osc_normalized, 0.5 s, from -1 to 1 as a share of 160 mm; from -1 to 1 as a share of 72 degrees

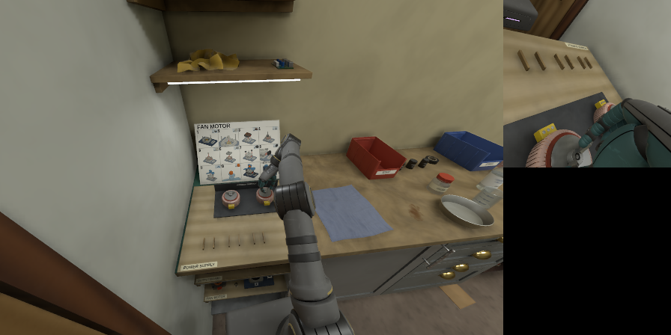R 539 -27 84, 0 0 -100, -27 96 0, 15, tips 13 18 104, 13 55 105, 6 37 63. Base. Camera 24 141 625, 77 -15 -62, -20 -98 0

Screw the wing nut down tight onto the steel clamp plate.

[0.006, 0.017, -0.008, 0.004, 0.000, -0.082, 1.00, 0.005, 0.052, -0.013, 0.009, -0.053, -0.015, 0.000, 0.000, -0.030, 0.000, 0.000, 0.000]
